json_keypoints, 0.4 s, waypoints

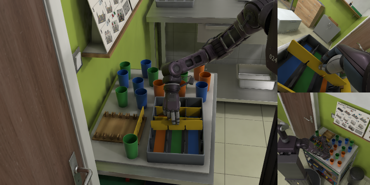R 370 -220 99, 2 14 -99, 54 83 13, 0, tips 12 36 104, 19 45 105, 5 45 105, -8 32 50, -18 33 45. Base. Camera 853 617 934, -30 -76 -58, -91 42 -7
{"arm": {"points": [366.8, -237.7, 218.1, 364.3, -228.6, 98.0, 375.1, -212.0, 100.7], "thumb": [12.3, 36.1, 104.0], "index": [18.9, 45.2, 105.4], "middle": [4.9, 45.5, 105.1], "ring": [-7.8, 32.2, 49.6], "little": [-17.6, 33.3, 44.7]}, "base": [0.0, 0.0, 0.000]}

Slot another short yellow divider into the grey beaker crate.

{"arm": {"points": [365.7, -237.4, 209.6, 363.8, -229.0, 89.5, 374.7, -212.4, 92.2], "thumb": [18.1, 69.1, 83.0], "index": [15.7, 26.2, 95.7], "middle": [3.8, 28.6, 94.4], "ring": [-7.9, 32.7, 49.4], "little": [-17.3, 33.4, 44.5]}, "base": [-0.1, 0.0, 0.000]}
